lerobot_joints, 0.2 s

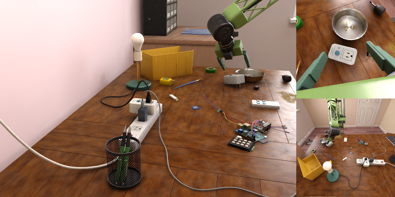R joints -7 56 72 -29 79 120, 959 -8 98, -33 -53 -78, -94 25 23, 104. Torso joints 576. Base. Camera 1013 1362 453, 24 -90 -37, -97 -26 -2
{"j1.pos": -6.9, "j2.pos": 56.4, "j3.pos": 72.5, "j4.pos": -29.4, "j5.pos": 79.5, "j6.pos": 120.5, "grip.pos": 100, "t1.pos": 576.3, "forward.pos": 0.0, "left.pos": 0.0, "turn_left.pos": 0.0}

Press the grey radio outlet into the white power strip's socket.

{"j1.pos": -7.6, "j2.pos": 53.5, "j3.pos": 78.0, "j4.pos": -32.2, "j5.pos": 71.6, "j6.pos": 116.1, "grip.pos": 72, "t1.pos": 576.3, "forward.pos": 0.0, "left.pos": 0.0, "turn_left.pos": 0.0}
